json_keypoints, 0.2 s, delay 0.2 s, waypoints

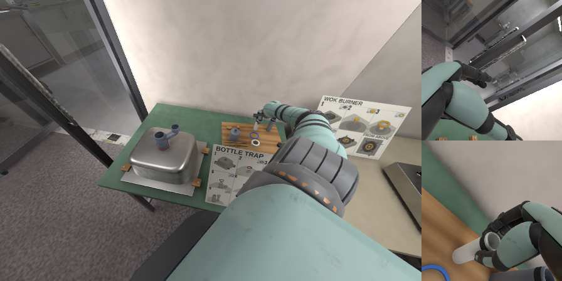R 303 -775 87, 0 0 -100, 61 -79 0, 18, tips 12 23 104, 18 54 105, 4 53 105. L 480 148 432, 43 -90 10, -88 -39 27, 81, tips 13 10 103, 18 -89 104, 3 -89 105. Base. Head -46 49. Camera 72 -58 709, 42 -47 -78, -72 -70 4
{"right": {"points": [303.4, -774.1, 207.3, 291.4, -759.5, 87.2, 314.7, -789.6, 87.3], "thumb": [12.0, 23.1, 104.2], "index": [18.1, 54.2, 105.3], "middle": [3.8, 53.4, 105.2]}, "left": {"points": [428.8, 256.1, 420.8, 435.9, 128.6, 445.9, 524.5, 167.9, 418.7], "thumb": [12.7, 10.3, 103.3], "index": [17.8, -89.0, 104.3], "middle": [3.4, -89.5, 105.3]}, "base": [0.0, 0.0, 0.000], "head": [-0.802, 0.853]}

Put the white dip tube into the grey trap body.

{"right": {"points": [301.9, -773.9, 220.5, 295.2, -764.3, 100.5, 309.8, -783.3, 100.6], "thumb": [13.9, 35.2, 100.2], "index": [17.6, 46.2, 103.2], "middle": [3.7, 49.4, 103.2]}, "left": {"points": [428.7, 256.0, 420.7, 435.7, 128.5, 446.0, 524.3, 167.7, 418.9]}, "base": [0.0, -0.3, 0.001], "head": [-0.801, 0.852]}
